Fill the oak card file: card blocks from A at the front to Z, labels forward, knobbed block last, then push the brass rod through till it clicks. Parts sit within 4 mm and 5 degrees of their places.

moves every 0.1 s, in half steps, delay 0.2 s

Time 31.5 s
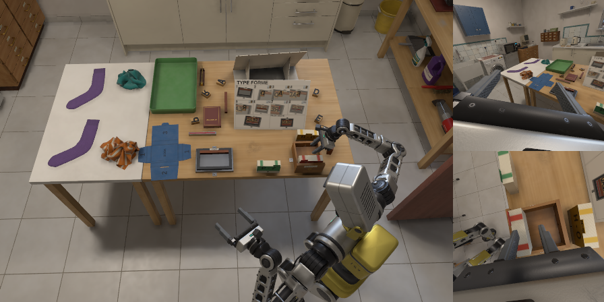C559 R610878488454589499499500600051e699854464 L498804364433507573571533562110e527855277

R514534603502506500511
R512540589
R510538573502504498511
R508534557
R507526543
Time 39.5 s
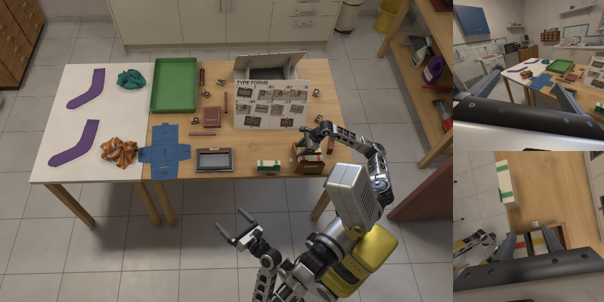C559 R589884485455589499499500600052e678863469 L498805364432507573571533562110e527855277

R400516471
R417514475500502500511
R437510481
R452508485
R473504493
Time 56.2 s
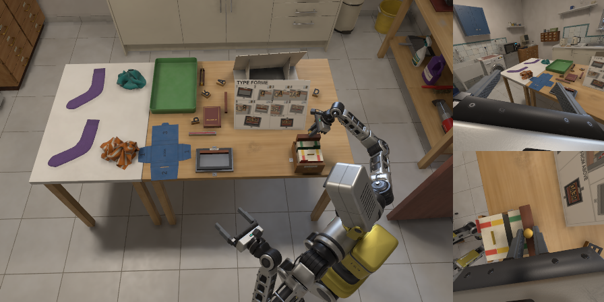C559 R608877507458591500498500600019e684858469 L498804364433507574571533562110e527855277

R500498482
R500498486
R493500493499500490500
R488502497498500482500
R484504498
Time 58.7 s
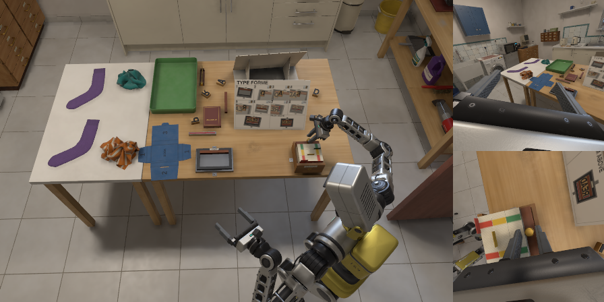C559 R608882503458591500499500600028e688860468 L498804364433507573571533562110e527855277

R570454518500554502500
R577458520500558502504
R581458519500560500500
R581458521500560500504
R583460519500560500500
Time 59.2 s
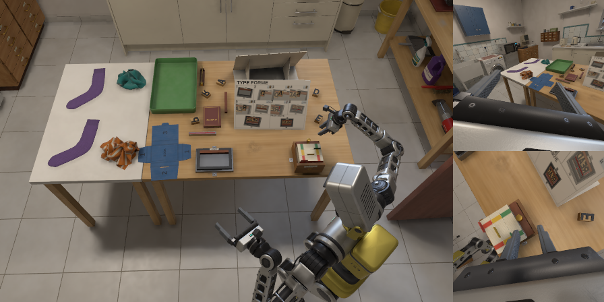C559 R622868507460590515535500594036e699851464 L498804364433507574571533562110e527855277

R581460519500558500504
R572464516500552500500
R562470513500544500504
R549476511500534500500e525448471
R537482508500526500500e514460480
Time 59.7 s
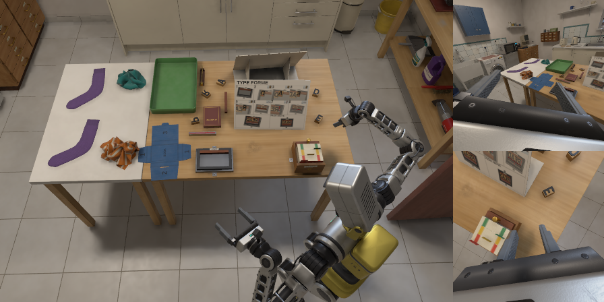C559 R643857512473590534578500563044e713835456 L498804364433507574571533562110e527855277

R521490504500514500500e507478489
R506498501e504496496
Re500500500
hold
hold
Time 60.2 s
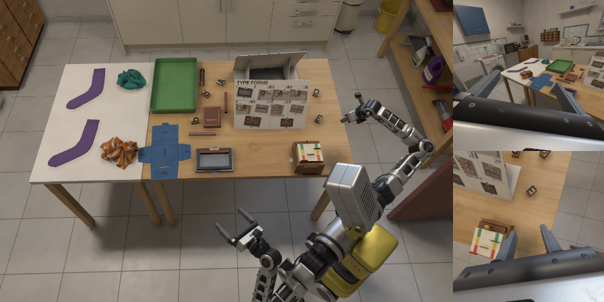C559 R651853514480590539589500546048e717827451 L498805364433507573571533562110e527855277

B505500505
B515500515
B526501528
R494502503 B536501538
L498502500 B545502548
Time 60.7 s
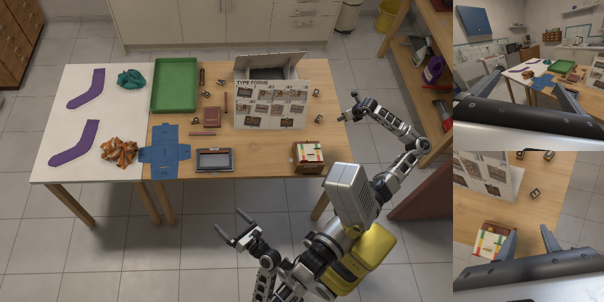C559 R645853517479590538587500549048e713827455 L495804363430507572569533564110e527855277

L498500498 B553502556
B559503563
R496500500 B564504568
B567505571
B568505573
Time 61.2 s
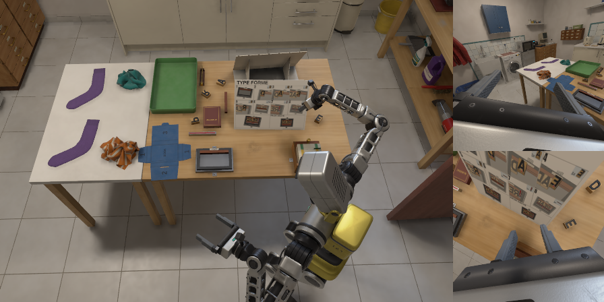C559 R592854535472590533576500565048e675828486 L476804355418507556555533576110e525856277

B568505573
B566504571
B563504566
B557503561
B550503554
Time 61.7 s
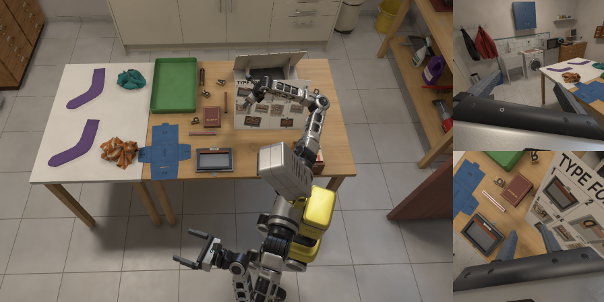C559 R518854542464590524556500583048e611829517 L454804337406507533533533588110e522856275

B542502545
B533501535
R502500500 L502500502 B523500524
R504498502 B512500513
R506498501 L502498502 B506500505
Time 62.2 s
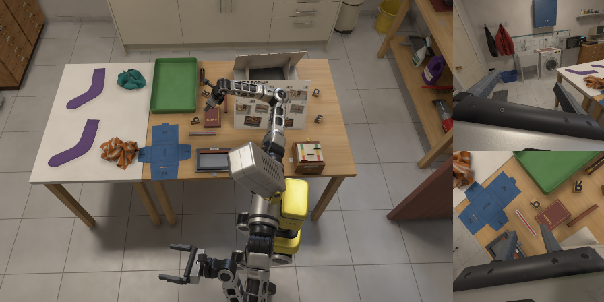C559 R470854536461590518541500591048e562829528 L442805323402507516518533593110e520856274

B510500502
B521500502
R494502501 B534500504
B546500506
B554500508
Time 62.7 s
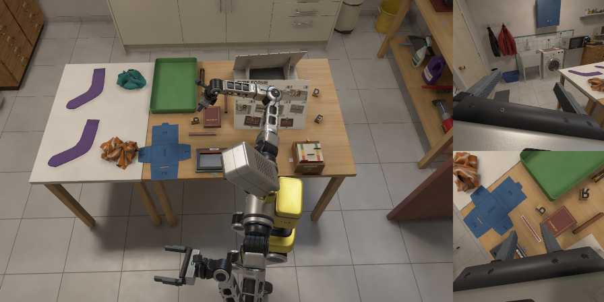C559 R461853536460590517539500592048e553827529 L437804323401507514516533593110e516855274

B560501509
B564501509
B567501509
B567500509
B564500509
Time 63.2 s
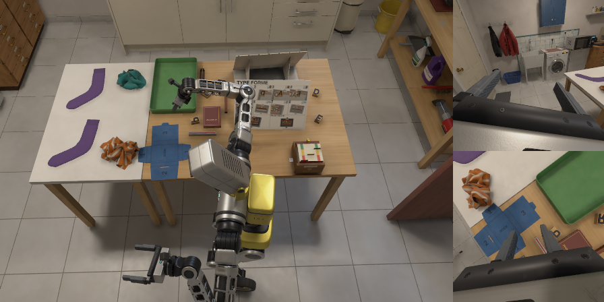C559 R430853537460590516537500593048e521827533 L412804324401507511513533593110e491855277

B559500508
L502500500 B552501507
B544501506
B534500505
B523500503
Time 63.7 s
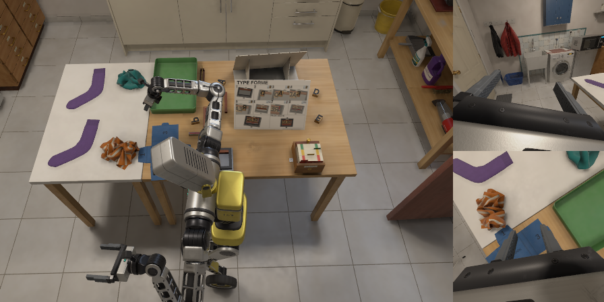C559 R390854538459590515534500594048e484827536 L379805324401507508510533594110e462855280

B511500502
hold
hold
hold
hold
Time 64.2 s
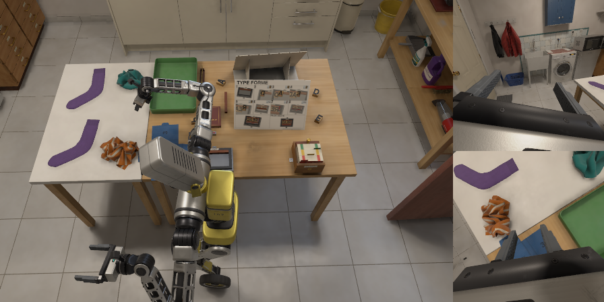C559 R381853538459590514533500595048e471827537 L372805324401507507509533594110e453855281

hold
hold
R513508523500508502500
R526520549500520504500
R541528578501530508500
R551536597501536508500
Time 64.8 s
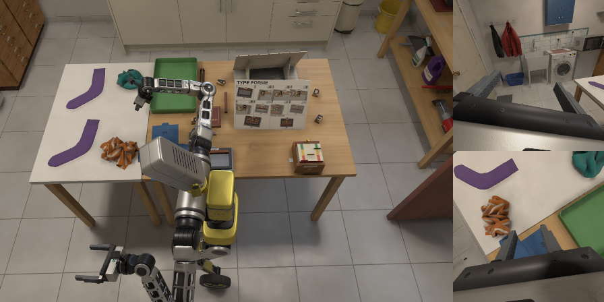C559 R382854539459590515534500594048e474825537 L372805324401507507509533594110e453855281

R560538604501540508500
R562540602501542510500
R566540599501542510500
R567542595503540508500
R571542593503540508500
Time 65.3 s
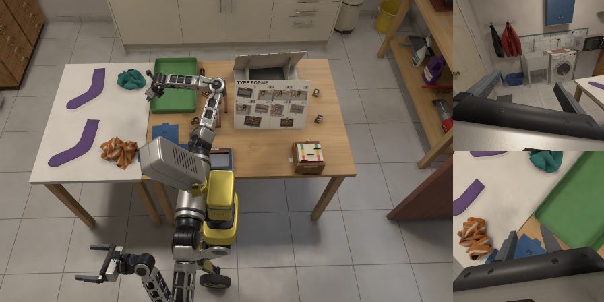C559 R395864564460587529563503577048e487813531 L372805324401507507509533594110e453855281

R575544590503542508500
R576542586503538508500
R577542580503534506500e510506499
R579542576505532506500e508512501
R579544572507530505500e504510502
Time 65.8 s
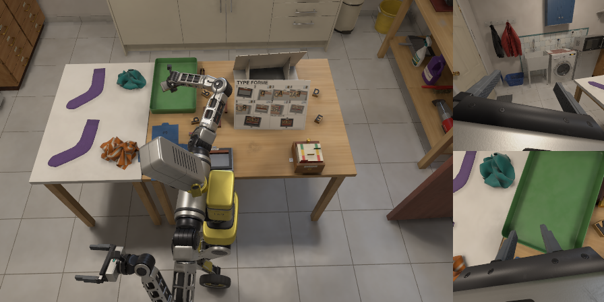C559 R412874586466584543585508552048e492810528 L372804324401507507509533594110e453855281

R582544567506528503500
R584542565504528504500
R586544563504528504500
R585544559504528504500
R578538552504524504500
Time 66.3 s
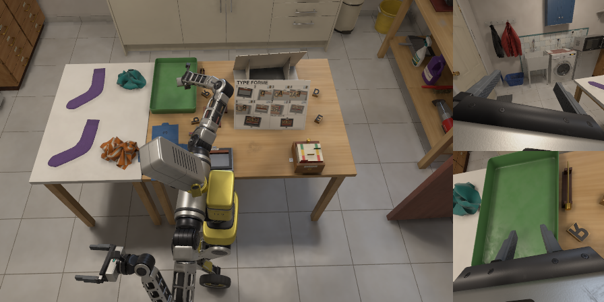C559 R436887608477580555596511525048e493813529 L372805324401507507509533594110e453855281

R567532543504522504500
R552526532502516502500
R541520524502512500500
R521510512502508500500
R508502503
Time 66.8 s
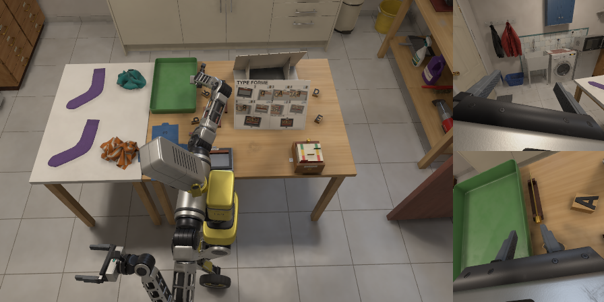C559 R455896620486577562599514504048e491818531 L372804324401507507509533594110e453855281

hold
hold
hold
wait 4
R503516510500500500482
R504534518500500500481
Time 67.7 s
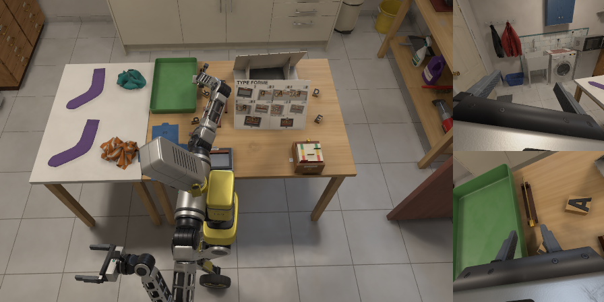C559 R457898622489577563599514501048e490818531 L372805324401507507509533594110e453855281

R500544520
R500542518
R500540516
R498538516
R498532514
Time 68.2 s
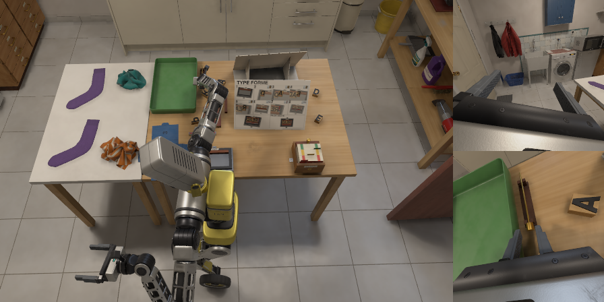C559 R458904625488577563599514501029e486825534 L372804324401507507509533594110e453855281

R499522510
R500510504
hold
R500500500
R500500500500500500471
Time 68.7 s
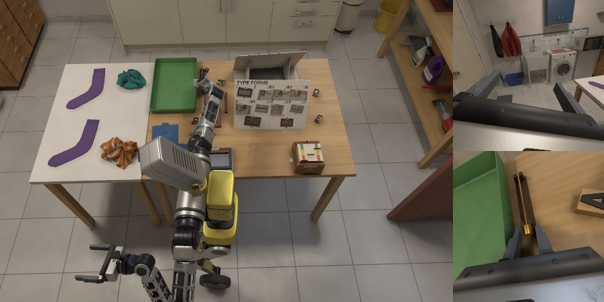C559 R457913629488577563599514501029e482831536 L372804324401507507509533594110e453855281

hold
hold
hold
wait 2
R500482500
R500460500
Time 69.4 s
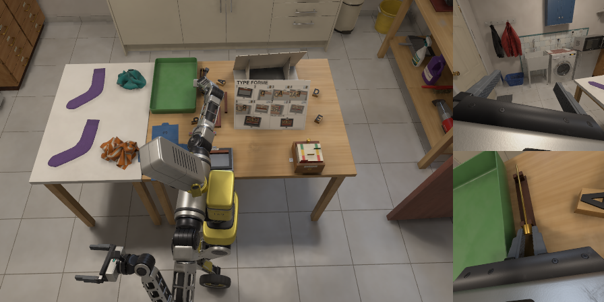C559 R457913629488577563599514501017e481831536 L372805324401507507509533594110e453855281

R500434500
R495422492500496500500e539464486
R479420472500482498500e550462480
R460426448498466496500
R441436422497450494500
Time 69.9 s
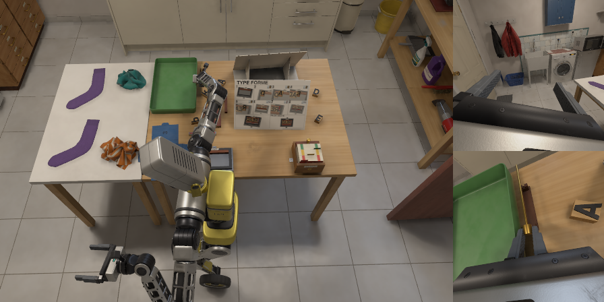C559 R457901628488577563599513502017e487825534 L372804324401507507509533594110e453855281

R426446402497438492500
R419454392495432492500
R421454390495432492500
R427454386495432492500e540506477
R434456379495430492500e534510480
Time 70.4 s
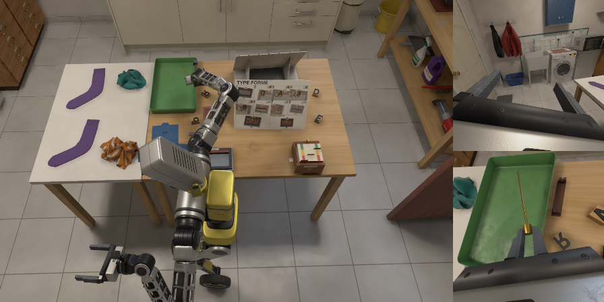C559 R442884607467580551589508545017e502816526 L372805324401507507509533594110e453855281

R443458374495430492500e528510483
R453458370495434492500e524506483
R463458369499438492500e524502481
R473462366501440494500e522502481
R483464363501442494500e524502479
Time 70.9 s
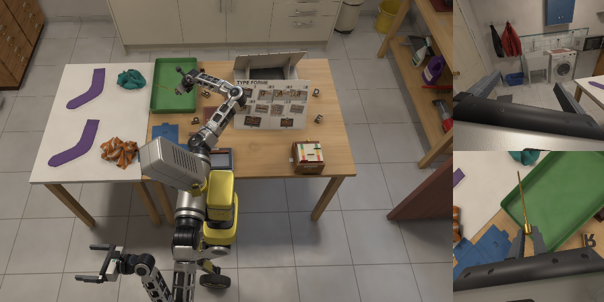C559 R426872575451584522547504588017e510817520 L372804324401507507509533594110e453855281

R489466366501446494500e522504481
R496472380500452496500e518504484
R500476397500460496500e517504486
R503482419500470498500
R503488437500478498500
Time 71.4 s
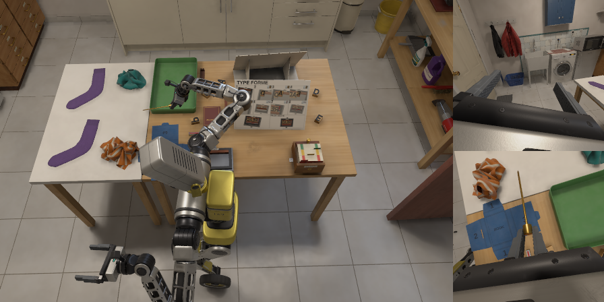C559 R423863541451587500499500600017e517817514 L372804324401507507509533594110e453855281

R500494464498486498500
hold
hold
R500500500
hold
